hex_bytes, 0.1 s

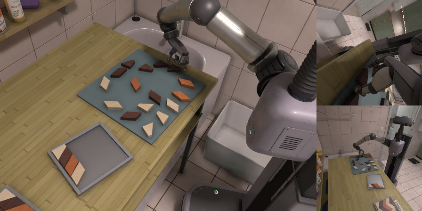R 140 787 924, -16 95 -27, 86 0 -52, 42, tips 13 2 104, 13 76 105, 6 36 62, -9 34 55. Base. Camera 1618, 6 75 66, 100 -8 0

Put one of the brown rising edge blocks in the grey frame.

8008008008008008007AD800800800800800800800800800800800800800800800
